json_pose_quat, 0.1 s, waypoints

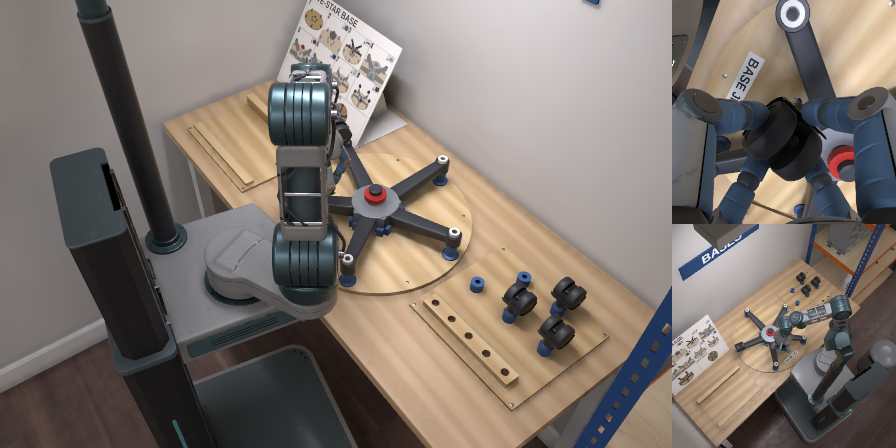R 296 149 161, 1 -1 -100, 100 -4 1, 42, tips 0 -30 156, 33 0 157, 0 31 156, -28 0 156. Base. Camera -82 -820 1130, 27 63 -73, 91 -41 -1
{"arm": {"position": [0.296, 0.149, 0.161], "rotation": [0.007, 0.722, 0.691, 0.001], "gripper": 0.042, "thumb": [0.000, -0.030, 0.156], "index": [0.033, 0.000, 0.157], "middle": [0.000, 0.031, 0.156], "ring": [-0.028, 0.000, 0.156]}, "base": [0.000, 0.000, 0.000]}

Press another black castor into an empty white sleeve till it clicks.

{"arm": {"position": [0.252, 0.190, 0.160], "rotation": [0.015, 0.785, 0.619, -0.020], "gripper": 0.028, "thumb": [0.000, -0.009, 0.146], "index": [-0.001, 0.000, 0.139], "middle": [0.000, -0.002, 0.139], "ring": [0.002, 0.000, 0.140]}}
